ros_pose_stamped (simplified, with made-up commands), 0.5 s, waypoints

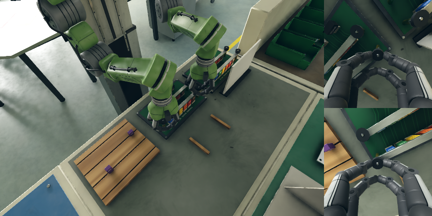R 428 -173 942, 0 0 -100, 45 89 0, 16, tips 18 -16 146, 18 16 146, -18 4 142, -18 -6 142. L 429 38 941, 0 0 -100, 71 71 0, 16, tips 18 16 146, 18 -17 146, -18 -5 142, -18 5 141. Base. Camera 661 -378 1492, -43 37 -82, 73 68 -7
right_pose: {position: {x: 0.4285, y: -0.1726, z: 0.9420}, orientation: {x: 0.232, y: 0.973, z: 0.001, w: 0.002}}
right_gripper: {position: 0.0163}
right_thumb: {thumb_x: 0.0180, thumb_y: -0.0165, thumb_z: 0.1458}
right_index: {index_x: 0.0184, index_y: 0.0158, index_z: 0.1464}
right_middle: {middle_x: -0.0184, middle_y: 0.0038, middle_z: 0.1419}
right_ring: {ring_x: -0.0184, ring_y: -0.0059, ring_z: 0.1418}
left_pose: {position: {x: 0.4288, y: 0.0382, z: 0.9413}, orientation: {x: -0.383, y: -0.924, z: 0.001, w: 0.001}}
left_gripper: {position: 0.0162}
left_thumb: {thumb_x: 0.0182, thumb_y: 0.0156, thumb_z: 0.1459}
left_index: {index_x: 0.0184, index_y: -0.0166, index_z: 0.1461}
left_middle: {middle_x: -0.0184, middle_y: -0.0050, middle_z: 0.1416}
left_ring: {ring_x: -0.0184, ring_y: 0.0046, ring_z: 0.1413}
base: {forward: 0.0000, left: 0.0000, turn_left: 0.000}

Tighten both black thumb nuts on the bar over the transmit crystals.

right_pose: {position: {x: 0.4198, y: -0.1808, z: 0.9420}, orientation: {x: 0.546, y: 0.838, z: -0.001, w: -0.001}}
right_gripper: {position: 0.0013}
right_thumb: {thumb_x: 0.0189, thumb_y: 0.0114, thumb_z: 0.1318}
right_index: {index_x: 0.0184, index_y: -0.0243, index_z: 0.1224}
right_middle: {middle_x: -0.0184, middle_y: -0.0223, middle_z: 0.1249}
right_ring: {ring_x: -0.0184, ring_y: 0.0201, ring_z: 0.1259}
left_pose: {position: {x: 0.4173, y: 0.0329, z: 0.9413}, orientation: {x: -0.673, y: -0.740, z: 0.000, w: 0.001}}
left_gripper: {position: 0.0021}
left_thumb: {thumb_x: 0.0187, thumb_y: -0.0118, thumb_z: 0.1320}
left_index: {index_x: 0.0184, index_y: 0.0220, index_z: 0.1231}
left_middle: {middle_x: -0.0184, middle_y: 0.0200, middle_z: 0.1266}
left_ring: {ring_x: -0.0184, ring_y: -0.0199, ring_z: 0.1258}
base: {forward: -0.0004, left: 0.0001, turn_left: 0.000}
